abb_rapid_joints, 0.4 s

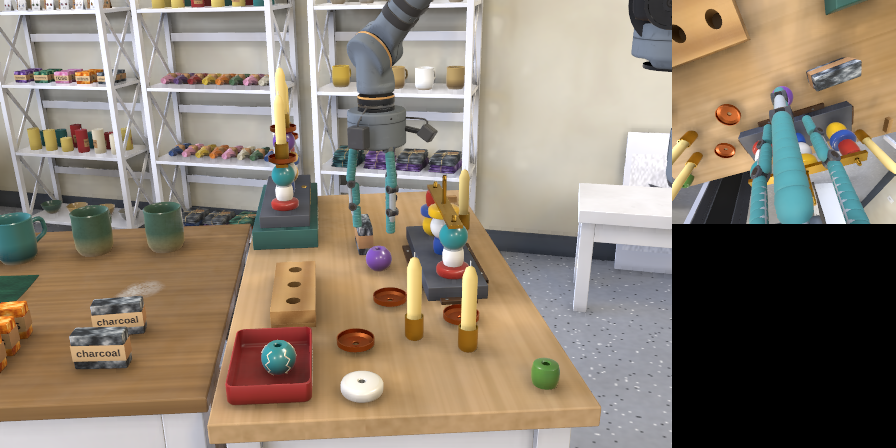R joints -8 -2 68 70 -13 50 -79, 667 98 97, -1 0 -100, 97 -26 -1, 63. Torso joints 873. Base. Camera -155 914 519, 71 -61 -35, -66 -75 -3
MoveAbsJ [-7.9,-1.7,68.5,69.8,-13.1,49.6,-78.5], vmax, fine, tool0;
g_MoveTo 62.8;
Set_torso [873.1];
Set_base [0.0,0.0,0.0];

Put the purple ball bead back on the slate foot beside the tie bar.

MoveAbsJ [-8.0,-1.7,70.8,68.6,-12.4,47.7,-77.9], vmax, fine, tool0;
Set_base [-0.1,0.2,0.0];
